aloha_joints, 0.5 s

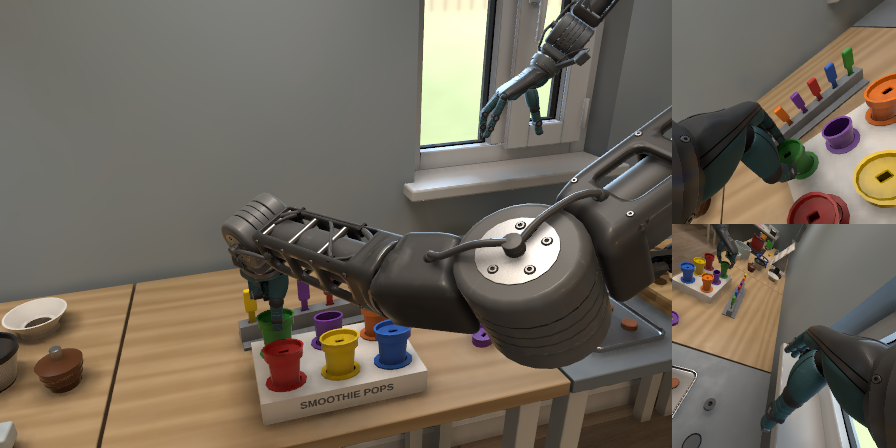R joints 2 139 -39 138 37 4 70, 354 -379 293, 0 0 -100, 91 42 0, 96, tips 15 -12 123, 21 106 124, 4 106 125, -13 107 122. L joints 46 39 -54 71 78 -53 -38, 626 226 114, 0 1 -100, -60 80 1, 21, tips 15 -21 124, 15 -69 125, 7 -45 63, -10 -42 56. Torso joints 523. Base. Camera 235 801 568, 40 -83 -40, -91 -42 -4
[0.804, 0.676, -0.941, 1.246, 1.370, -0.929, -0.657, 0.22, 0.015, -0.021, 0.124, 0.015, -0.069, 0.125, 0.007, -0.045, 0.063, -0.010, -0.042, 0.056, 0.042, 2.419, -0.673, 2.417, 0.638, 0.068, 1.222, 1.00, 0.015, -0.012, 0.123, 0.021, 0.106, 0.124, 0.004, 0.106, 0.125, -0.013, 0.107, 0.122, 0.523, 0.000, 0.000, 0.000]

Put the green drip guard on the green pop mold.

[0.799, 0.669, -0.941, 1.233, 1.369, -0.921, -0.666, 0.06, 0.016, -0.033, 0.122, 0.016, -0.059, 0.123, 0.007, -0.045, 0.063, -0.010, -0.041, 0.057, 0.042, 2.419, -0.673, 2.417, 0.638, 0.069, 1.222, 1.00, 0.015, -0.012, 0.123, 0.021, 0.106, 0.124, 0.004, 0.106, 0.125, -0.013, 0.107, 0.122, 0.523, 0.000, 0.000, 0.000]
